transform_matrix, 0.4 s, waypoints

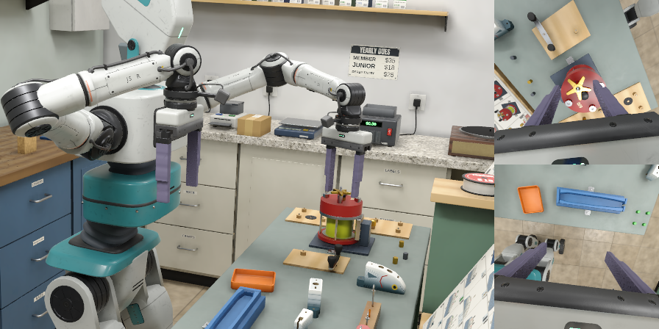R 320 -340 271, 0 0 -100, 0 -100 0, 128. L 553 216 164, 0 0 -100, -94 35 0, 71. Base. Camera 877 -1585 654, -31 92 -23, 94 33 5
right matrix: 1.000 -0.001 0.002 0.320 -0.001 -1.000 -0.003 -0.340 0.002 0.003 -1.000 0.271; gripper: 0.128
left matrix: -0.354 -0.935 -0.003 0.553 -0.935 0.354 -0.002 0.216 0.003 0.002 -1.000 0.164; gripper: 0.071
base: 0.000 0.000 0.000

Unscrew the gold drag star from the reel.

left matrix: -0.951 -0.309 -0.005 0.552 -0.309 0.951 0.001 0.213 0.004 0.003 -1.000 0.164
